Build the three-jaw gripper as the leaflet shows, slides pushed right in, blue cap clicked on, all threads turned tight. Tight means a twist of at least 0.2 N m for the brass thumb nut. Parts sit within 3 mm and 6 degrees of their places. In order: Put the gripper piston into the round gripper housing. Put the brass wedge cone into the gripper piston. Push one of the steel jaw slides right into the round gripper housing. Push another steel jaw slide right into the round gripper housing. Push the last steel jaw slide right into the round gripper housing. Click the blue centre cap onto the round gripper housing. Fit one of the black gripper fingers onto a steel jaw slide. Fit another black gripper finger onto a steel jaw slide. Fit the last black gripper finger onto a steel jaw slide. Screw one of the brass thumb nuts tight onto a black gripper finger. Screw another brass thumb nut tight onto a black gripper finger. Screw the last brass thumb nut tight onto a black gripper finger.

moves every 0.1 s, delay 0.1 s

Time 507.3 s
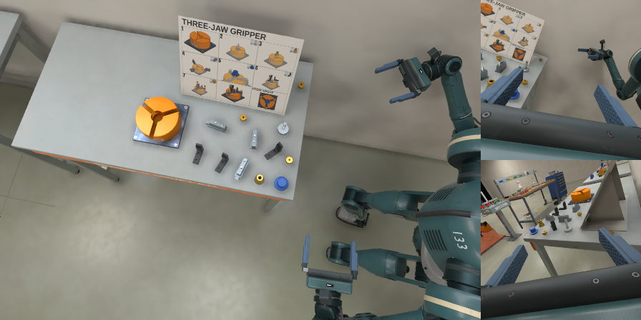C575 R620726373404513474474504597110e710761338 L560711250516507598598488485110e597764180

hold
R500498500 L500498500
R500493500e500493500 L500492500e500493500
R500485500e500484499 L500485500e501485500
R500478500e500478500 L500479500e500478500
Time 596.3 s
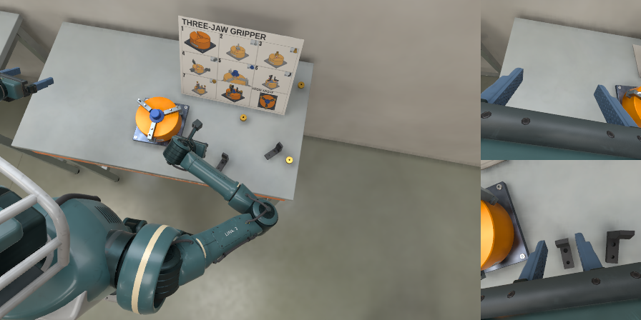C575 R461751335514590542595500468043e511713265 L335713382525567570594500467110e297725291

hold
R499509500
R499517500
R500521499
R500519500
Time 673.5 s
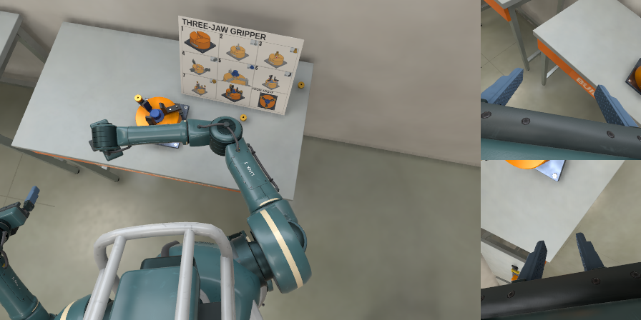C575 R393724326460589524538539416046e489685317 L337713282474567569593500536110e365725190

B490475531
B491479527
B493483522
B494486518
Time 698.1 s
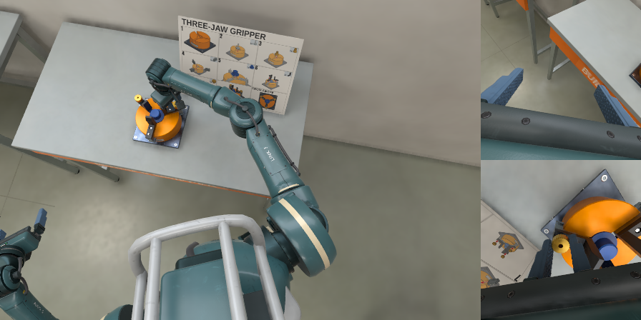C575 R441744368500600500434500425025e503679327 L345713266465567566588500547110e386725177

R499500500500522500500
R499500500500541500500
R499500499500551500500
R499500499500554501500
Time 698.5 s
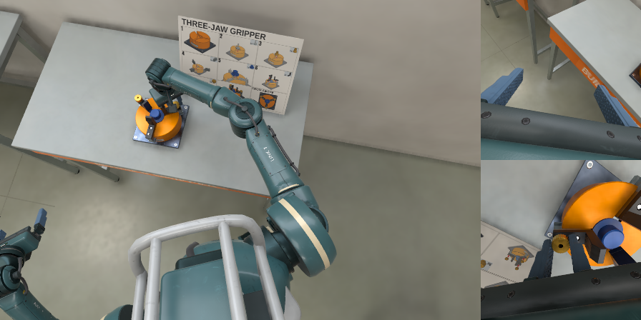C575 R441744368500600500410500457025e503679326 L345713266465567566588500547110e386725177

R499501499500554501500
R499501500500554500500
R499501500500554500500
R499501499500554500500
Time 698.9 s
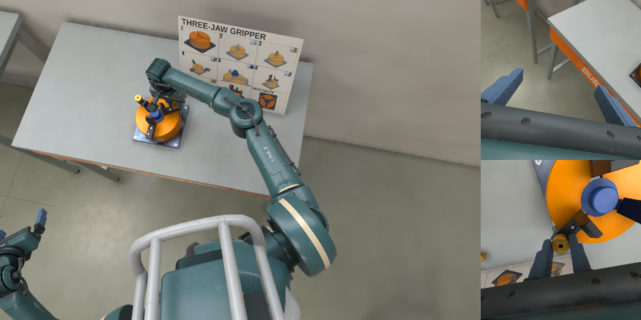C575 R441744368500600500406500533025e503680326 L345713266465567566588500547110e386725177

R499501499500554501500
R498501499500554500500
R498501500500554500500
R498501500500554500500
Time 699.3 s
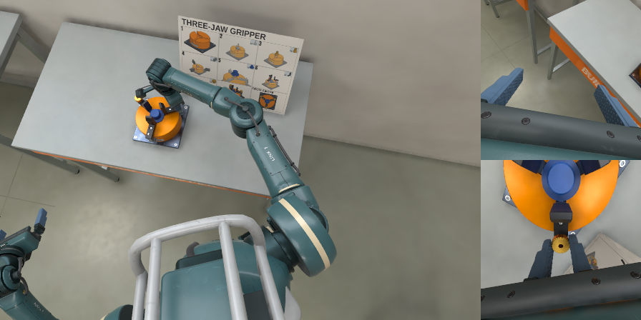C575 R441744368500600500456500590025e503680327 L345713266465567566588500547110e386725177

R498501499500554501500
R499501499500554501500
R498501500500554500500
R498501500500554500500
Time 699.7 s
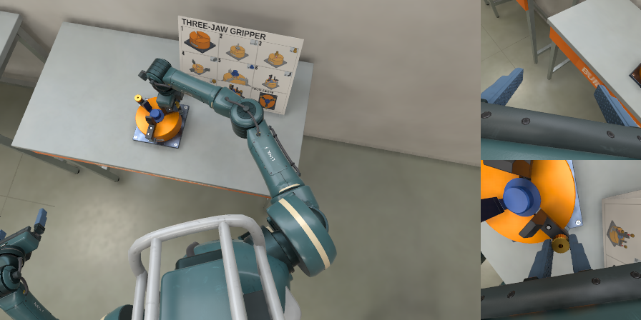C575 R441744368499600500533500595025e504680327 L345713266465567566588500547110e386725177

R498501500501554500500
R499501500501554501500
R499501500500553501500
R499501500500554500500
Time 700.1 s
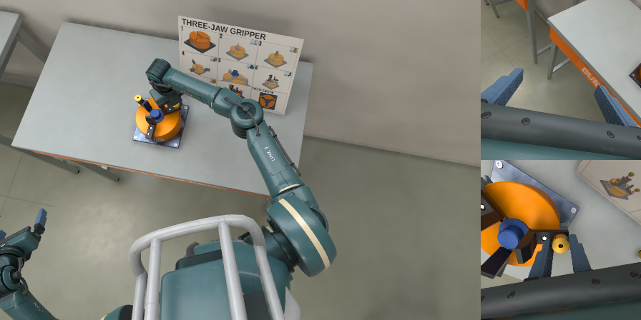C575 R441744368499600500590500544025e503680327 L345713266465567566588500547110e386725177

R499501500500554500500
R499501500500554500500
R499501500500554500500
R499501500500554500500
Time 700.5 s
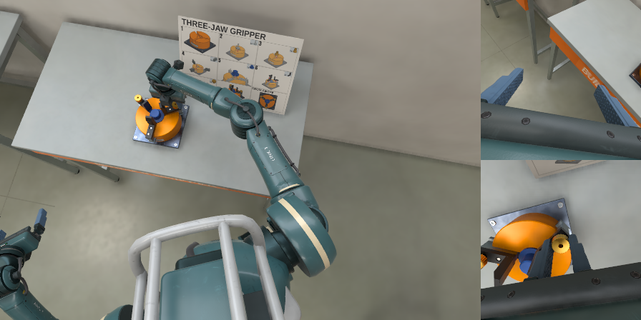C575 R441744368500600500595500468025e503681326 L345713266465567566588500547110e386725177

R499501500500553500500
R500501500500554500500
R500501500500554500500
R500501500500554500500
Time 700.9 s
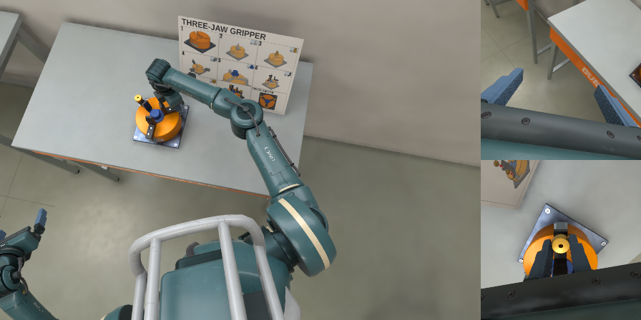C575 R441744368499600500545501411025e503681326 L345713266465567566588500547110e386725177

R500501500500554500500
R500501500500550500500
R500501500500532500500
hold
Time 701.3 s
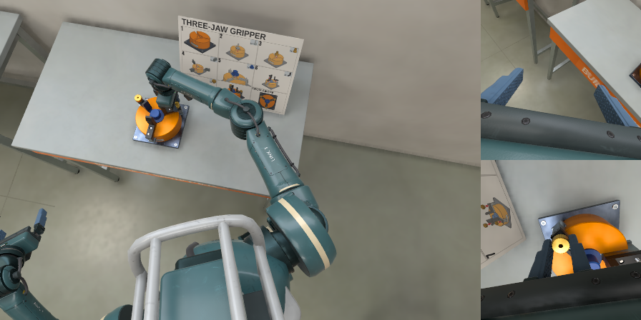C575 R441744368499600501474500404025e503681326 L345713266465567566588500547110e386725177

R500501499500502500500
hold
hold
R500501500500500500510
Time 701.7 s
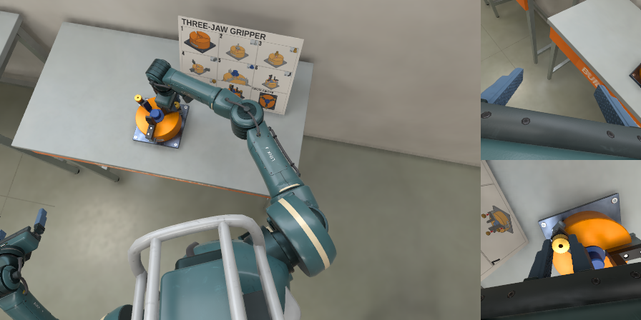C575 R441744368499600501469501405025e503681326 L345713266465567566588500547110e386725177

R500501500500500500509
hold
hold
R500500500500496500500
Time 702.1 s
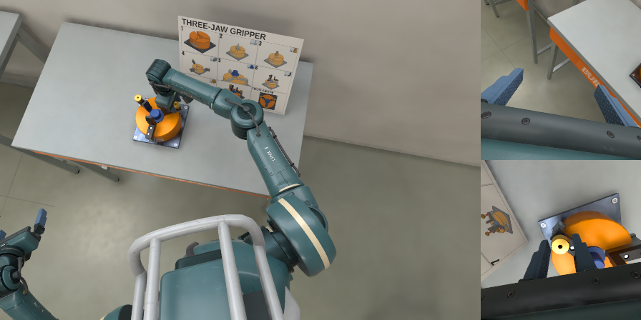C575 R441744368499600501469501405034e504681326 L345713266465567566588500547110e386725177

R500499500500478500500
R500499500500458500500
R500499501500448500500
R500500500500446500500
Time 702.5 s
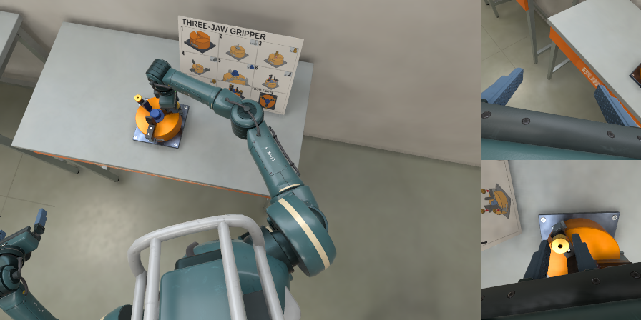C575 R441744368499600501509501400034e504681326 L345713266465567566588500547110e386725177

R500500500500446500500
R500500500500447500500
R500499500500446500500
R499499500500446500500
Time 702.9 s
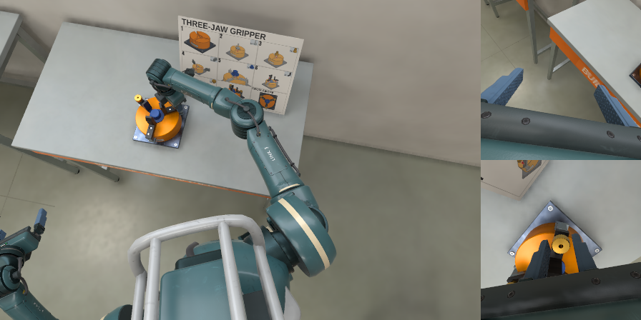C575 R441744368499600500576501436034e504681327 L345713266465567566588500547110e386725177

R500500500500447500500
R500500500500446500500
R500500500500446500500
R500500500500447500500
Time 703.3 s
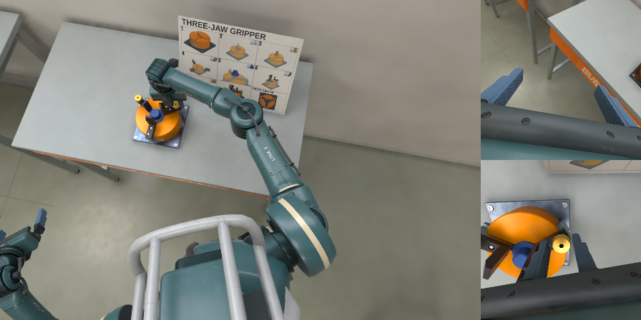C575 R441744368499600500600501509034e503680326 L345713266465567566588500547110e386725177

R500500500500447500500
R500500500500446500500
R500500500500446500500
R500500500500446500500
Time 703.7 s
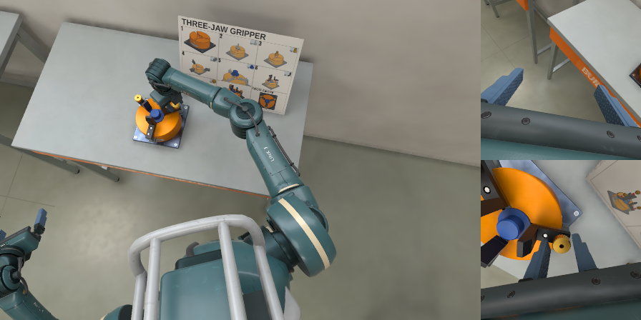C575 R441744368500600500565500576034e503680326 L345713266465567566588500547110e386725177

R500500500500446500500
R500500500500446500500
R500500500500447501500
R500500500500447501500
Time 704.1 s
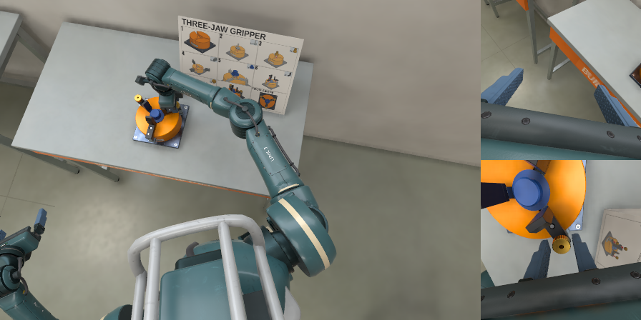C575 R441744368500600500492500600034e503680326 L345713266465567566588500547110e386725177

R500500500500446500500
R500500500500446500500
R500500500500446500500
R500500501500446500500
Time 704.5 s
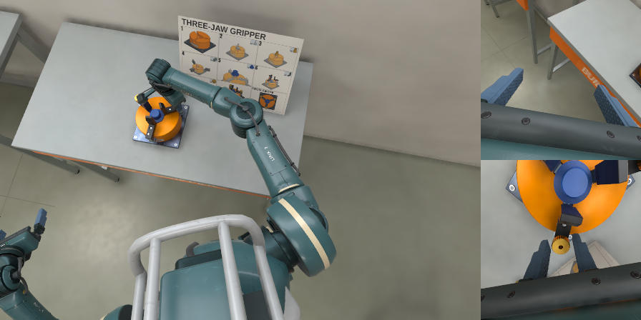C575 R441744368499600500424499565034e503680327 L345713266465567566588500547110e386725177

R500500500500447500500
R500500500500446500500
R500500500500446500500
R500500500500446500500
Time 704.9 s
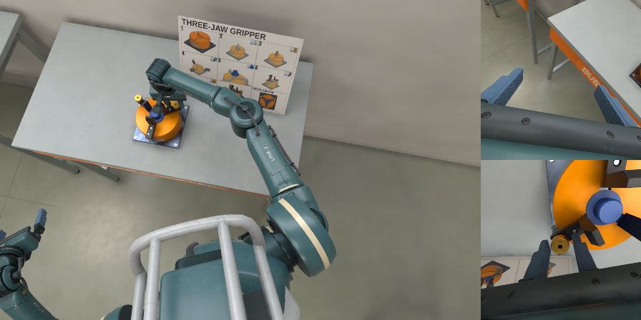C575 R441744368499600500400499493034e503680327 L345713266465567566588500547110e386725177

R500500500501446500500
R500500500501450500500
R500500500500468500500
R500500500
